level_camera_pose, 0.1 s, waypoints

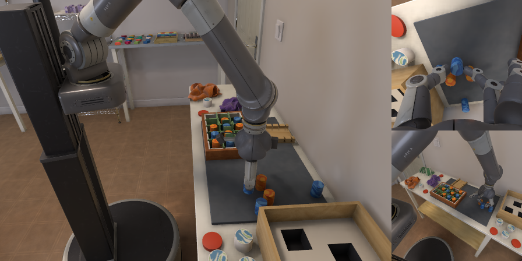R 143 542 586, 0 100 0, 23 0 97, 27, tips 0 -26 176, 30 116 164, 0 25 178, -30 116 164. Camera 1453, -2 53 85, 100 4 0
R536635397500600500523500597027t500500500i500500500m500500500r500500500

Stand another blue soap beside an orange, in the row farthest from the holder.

R535622402500600500523500597013t500507497i500490507m500489496r500490507
